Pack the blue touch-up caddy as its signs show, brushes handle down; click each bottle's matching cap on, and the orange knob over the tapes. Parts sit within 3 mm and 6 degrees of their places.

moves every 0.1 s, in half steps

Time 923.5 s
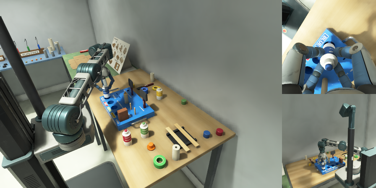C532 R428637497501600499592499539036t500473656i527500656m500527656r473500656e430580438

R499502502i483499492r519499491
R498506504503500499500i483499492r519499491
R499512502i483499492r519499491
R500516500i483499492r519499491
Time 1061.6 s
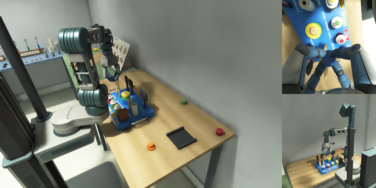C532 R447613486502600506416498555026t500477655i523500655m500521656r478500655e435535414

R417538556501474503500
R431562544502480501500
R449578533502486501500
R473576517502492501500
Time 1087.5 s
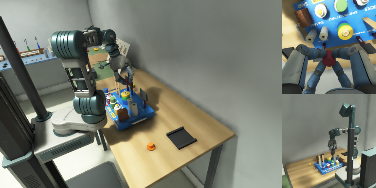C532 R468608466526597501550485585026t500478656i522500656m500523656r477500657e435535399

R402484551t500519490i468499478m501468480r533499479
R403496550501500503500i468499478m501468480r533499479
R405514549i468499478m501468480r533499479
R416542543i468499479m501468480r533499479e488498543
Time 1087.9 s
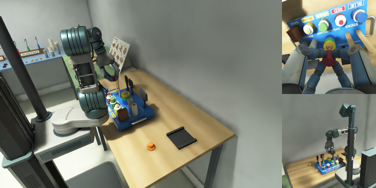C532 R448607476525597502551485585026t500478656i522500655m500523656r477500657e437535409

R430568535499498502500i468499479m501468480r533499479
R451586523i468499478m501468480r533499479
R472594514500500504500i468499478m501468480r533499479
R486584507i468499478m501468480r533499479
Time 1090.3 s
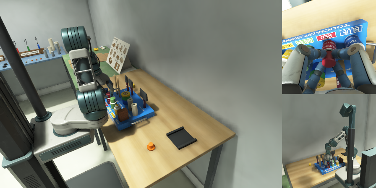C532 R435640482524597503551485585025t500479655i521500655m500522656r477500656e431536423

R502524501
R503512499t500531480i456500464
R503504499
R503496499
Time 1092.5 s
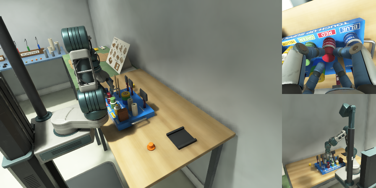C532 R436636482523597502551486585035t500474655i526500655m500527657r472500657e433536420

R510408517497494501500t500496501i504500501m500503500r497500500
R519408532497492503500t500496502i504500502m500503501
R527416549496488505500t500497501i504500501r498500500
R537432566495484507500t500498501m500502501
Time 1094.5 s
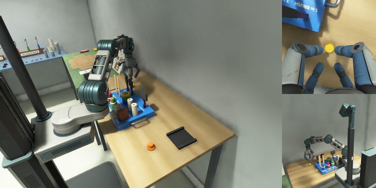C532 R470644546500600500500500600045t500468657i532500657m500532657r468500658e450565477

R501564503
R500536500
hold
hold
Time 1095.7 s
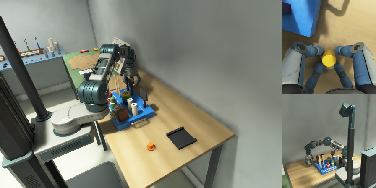C532 R470661546500600500500500600045t500468657i532500657m500532657r468500658e451572481

Rt500505500i495500500m500494500r507500499
R500500500t500511500i489500500m500488500r512500499
Rt500511500
Rt500505498i492500497m500491497r509500497
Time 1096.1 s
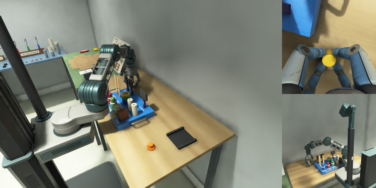C532 R470661546500600500500500600029t500476658i524500658m500524658r476500658e451572481

Rt500512493i481500490m500480489r521500489
Rt500520488i469500481m500468480r532500480
R500498500t500522488i467500479m500466478r534500478
R500486500r533500479
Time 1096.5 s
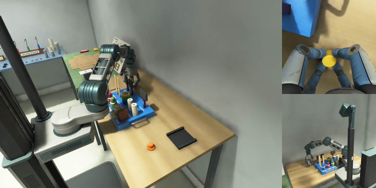C532 R470661546500600500500500600025t500478656i523500656m500522657r478500656e451572481

R500474500t500520489
R500460500i468500480
R501456498e499490491
R500470500
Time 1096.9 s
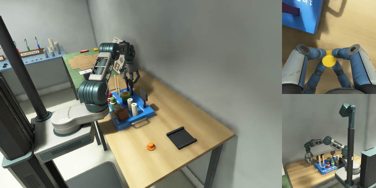C532 R470653546500600500500500600025t500478656i523500656m500522657r478500656e451569479

hold
hold
hold
R501466498
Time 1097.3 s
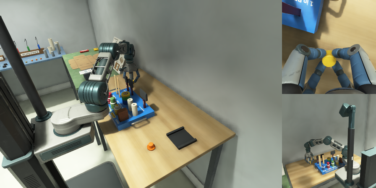C532 R470652546500600500500500600025t500478656i523500656m500522657r478500656e451569479

R500432496
R499408493
R497400486
R497396477
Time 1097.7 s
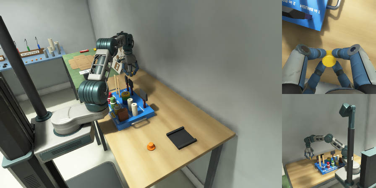C532 R470632544500600500500500600025t500478656i523500656m500522657r478500656e450562476

R493398466
R491406450
R488416436
R487434418499498502500e495460420
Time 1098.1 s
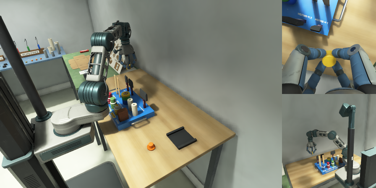C532 R468613533500600501499499600025t500478656i523500656m500522657r478500656e447552465

R484454406e494462406
R481476396498498499500
R478492393498498499500
R478500393
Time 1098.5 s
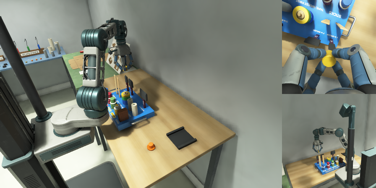C532 R464608514501600500498500600025t500478656i523500656m500522657r478500656e444543444

R480502394499498502500
R478504393
R478504393
R480504394499498502500
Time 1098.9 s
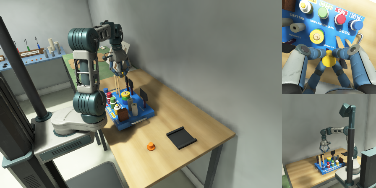C532 R460609488500600501497499600025t500478656i523500656m500522657r478500656e440538421

R480504394
R480510394497498501500
R480518395
R482534401
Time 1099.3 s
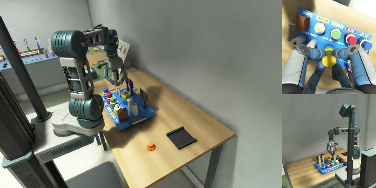C532 R455612466500600501496499600025t500478656i523500656m500522657r478500656e434535400

R483548408500498500500
R485566428
R489578450
R494574473
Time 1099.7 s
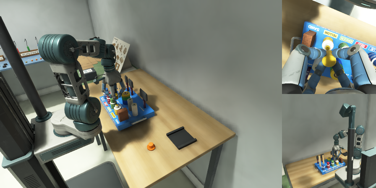C532 R453627452501600501495499600025t500478656i523500656m500522657r478500656e429535388

R498558488
R500532496t500519490m500467478r533500478
hold
hold
hold
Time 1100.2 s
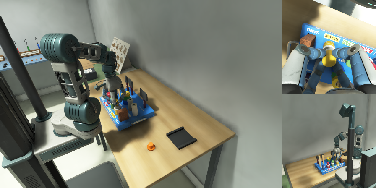C532 R453633451500600501495499600025t500478656i523500656m500522657r478500656e429535390

R502502501499500502500t500528483i456500466m500456464r544500465
R502506501t500531480i454500461m500453459r547500460
R502510501i453500461r547500459
R500514500m500453459
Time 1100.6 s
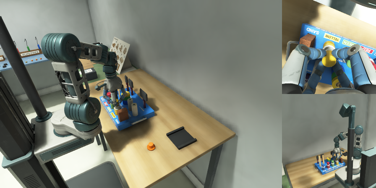C532 R453634451500600500495500600025t500478656i522500656m500522656r479500656e430535391

R500516500
R500518500
R500518500
R500516500
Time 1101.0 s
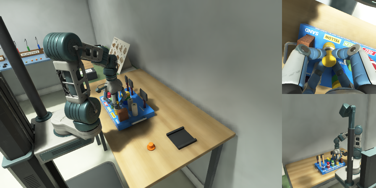C532 R453637451500600500495500600025t500478656i522500656m500521656r479500656e431535393

R500518500
R500520500
R500520500
R500524500
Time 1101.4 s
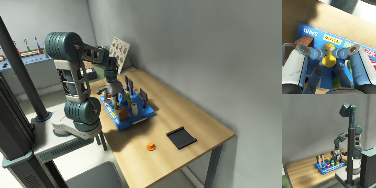C532 R453640451500600501495499600024t500478655i522500656m500521656r479500656e431535395

R500528500t500532478m500453460r547500460
R500530500
R501522498
R501510498
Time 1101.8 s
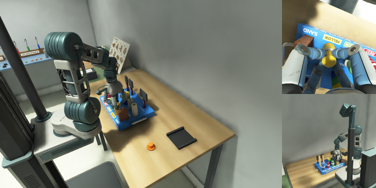C532 R453640451500600501495499600024t500478655i522500656m500521656r479500656e431535395

R500502500
R500496500
R500488500
R500484500
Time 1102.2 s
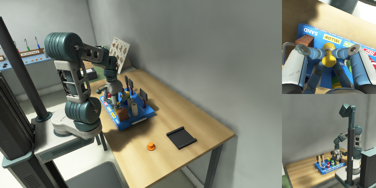C532 R453639451500600501495499600024t500478655i522500656m500521656r479500656e431535394

R501488498
hold
hold
hold
R498508499t500529482i457500467m500457466r543500466
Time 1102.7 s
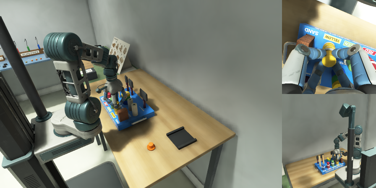C532 R453638451500600501495499600024t500478655i522500656m500521656r479500656e431535393

R498514499t500521489i467500479m500466478r534500478
R500512500t500508496i488500494m500488494r512500494
Rt500499500i501500500m500501500r499500500
Rt500497500i503500500m500503500r497500500
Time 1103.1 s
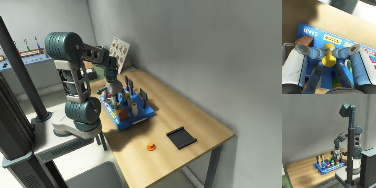C532 R453640451500600500495500600028t500477656i524500656m500523657r477500656e431535394

hold
hold
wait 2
R500496500
R503472497
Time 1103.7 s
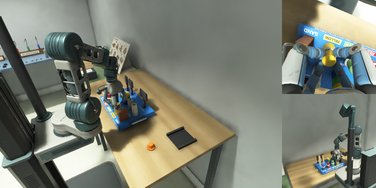C532 R453639451500600500495500600032t500474655i526500656m500525657r475500656e431535394

R509450489t500496502i502500501m500502501r498500501
R527450463t500500501i495500498m500495498r504500498
R545466441t500506498i488500495m500488495r511500495
R558488427t500500501i502500501m500503501r497500501
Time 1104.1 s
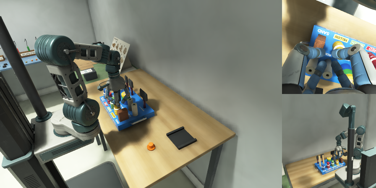C532 R460630442500600501495499600024t500476655i520500654m500519654r481500654e427535386

R562506422
R561520419
R561524419
R560526421498500499500t500499500
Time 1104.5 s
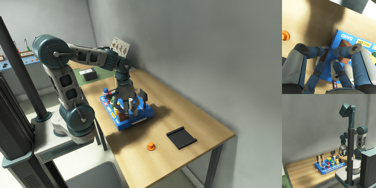C532 R473634425499600501495499600036t500473658i527500657m500527657r473500657e424535384

R561528424
R562530422
R562528422
R561530424e540508493
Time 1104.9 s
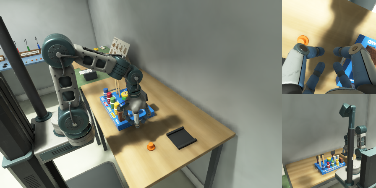C532 R486640409499600500495500600037t500472657i528500657m500528657r473500657e429536386

R558532425
R556538426
R554542434
R540542452
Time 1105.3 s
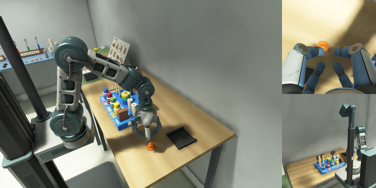C532 R496647395499600500494500600037t500472657i528500657m500528657r473500657e440539383

R524538469
R510524487
hold
hold
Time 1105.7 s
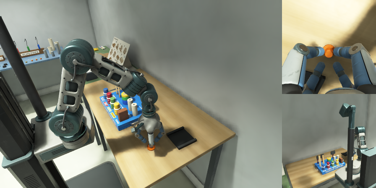C532 R500652391499600500495500600037t500472657i528500657m500528657r473500657e445541383

hold
hold
R502520501
R502540501
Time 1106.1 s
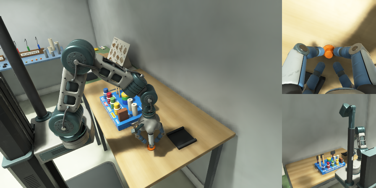C532 R500655391499600500495500600037t500472657i528500657m500528657r473500657e446541383

R500542500
R498530499
R498516499
hold
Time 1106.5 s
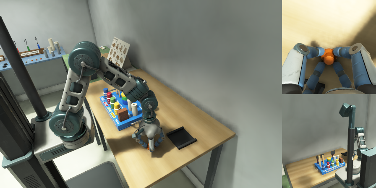C532 R500661391499600500495500600037t500472657i528500657m500528657r473500657e450543384

hold
Rt500506500i495500500m500494500r505500500
Rt500512500i489500500m500488500r511500500
Rt500507500i494500500m500494500r506500500
Rt500507497i490500496m500489495r510500496
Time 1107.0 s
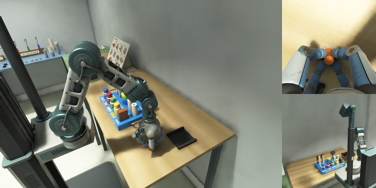C532 R500660391499600500495500600022t500480658i521500657m500521658r479500658e450543384

Rt500514492i478500488m500477487r522500488
Rt500522486i467500478m500466477r533500478
R500498500m500466477r533500478
R500486500
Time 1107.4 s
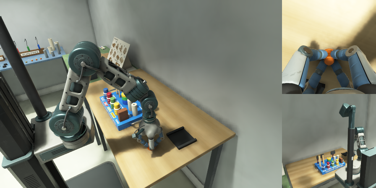C532 R500660391499600500495500600018t500482656i518500656m500519657r481500656e450543384

R500474500
R500460500
R500456500
R500470500
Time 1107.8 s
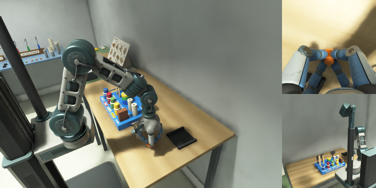C532 R500654391500600500495500600018t500482656i518500656m500519657r482500656e445541383

hold
hold
hold
R494476519500496500500
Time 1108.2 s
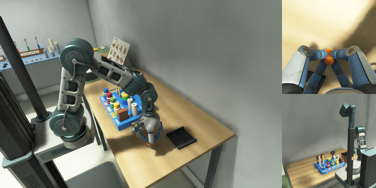C532 R500652391499600500495500600018t500482656i518500656m500519657r482500656e445540383

R485450539500490500500
R473442563500486500500
R466448579500482500500
R463456591500480500500
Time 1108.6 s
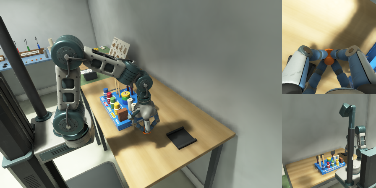C532 R495641403500600500485500599018t500482656i518500656m500519657r482500656e436537386

R461460596499478502500
R461464596499478502500
R461466596502478501500
R461466596502476501500
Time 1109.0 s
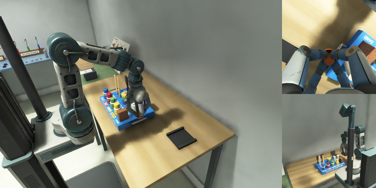C532 R486633423500600499470501595018t500482656i518500656m500519657r482500656e431535389

R461466596501476503500
R462468599499478502500
R462468599500478500500
R461466596502478501500
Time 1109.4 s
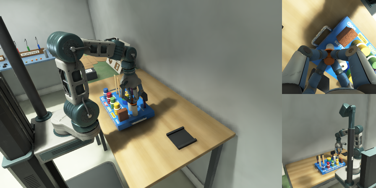C532 R479626441500600499456501590018t500482656i518500656m500519657r482500656e432535394

R461468596502478501500
R460474598502478501500
R459480600500478500500
R462498595499478502500
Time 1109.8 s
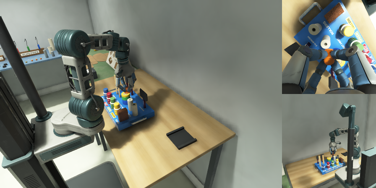C532 R469620465501600500440501580018t500482656i518500656m500519657r482500656e436535404

R466518585502480501500
R478538556502486501500t500520489i468500479m500466477e515512546
R489544526
R498530506502498501500
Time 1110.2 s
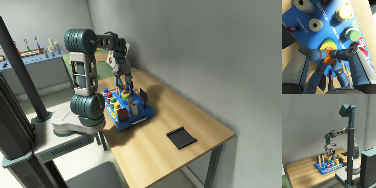C532 R464625478500600499432501573018t500482656i518500656m500519657r482500656e439537415

hold
hold
hold
hold
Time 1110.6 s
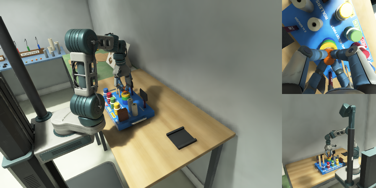C532 R464627478500600500432500573018t500482656i518500656m500519657r482500656e440537415

R501502498t500523486i463500473m500461471r537500472
R501504498t500530479i455500461m500454459r545500460
R503508499t500531478i454500460m500453457r546500459
R502512501i454500459
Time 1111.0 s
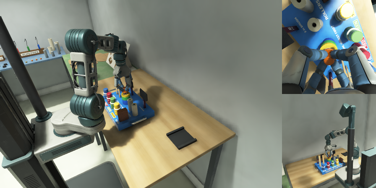C532 R464628478500600500432500573017t500482656i518500656m500518656r482500656e440537415

R500516500m500453457r546500459
R498518499
R501524498
R502524501
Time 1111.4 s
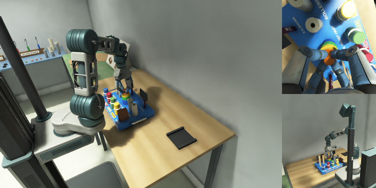C532 R464632478500600500432500573017t500482655i518500656m500518656r482500656e440538416

R501522498
R501530498t500532477m500453458
R503532499
R503536499
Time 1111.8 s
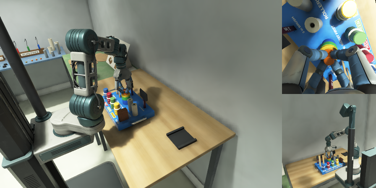C532 R464632478500600501432499573017t500482655i518500656m500518656r482500656e440538416

R503526499
R503516499
R503506499
R503500499
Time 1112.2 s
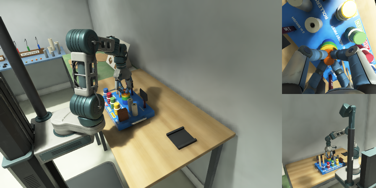C532 R464632478500600501432499573017t500482655i518500656m500518656r482500656e440538416

R502496501
R502494501
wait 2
R502498501
R502502501t500525484i463500472m500462471r538500472
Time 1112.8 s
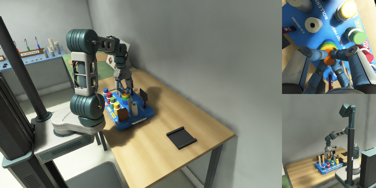C532 R464632478499600500432499573017t500482655i518500656m500518656r482500656e440538416

Rt500509496i486500493m500485493r514500493
Rt500499500i501500500m500501500r499500500
R501502498498500499500t500497500i503500500m500503500r497500500
Rt500497500i503500500m500503500r497500500
hold
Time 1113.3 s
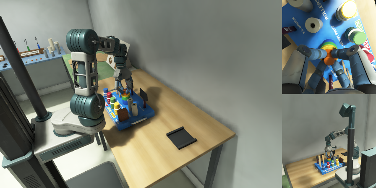C532 R464632478500600500432500573024t500479656i521500656m500522657r479500656e440538416

Rt500499500
R500500500
R500496500t500495500i505500500m500506500r494500500
R502476501t500485501i515500501m500515500r485500501
R500452500t500485501i515500501m500515500r485500501
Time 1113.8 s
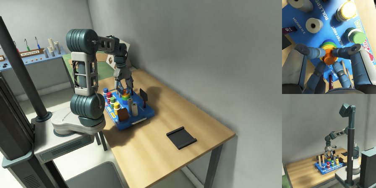C532 R464632477500600499432500573031t500475656i525500656m500525657r475500656e440537416

R496430498
R493416495i505500500r495500500
R487410490t500498500
R479412482
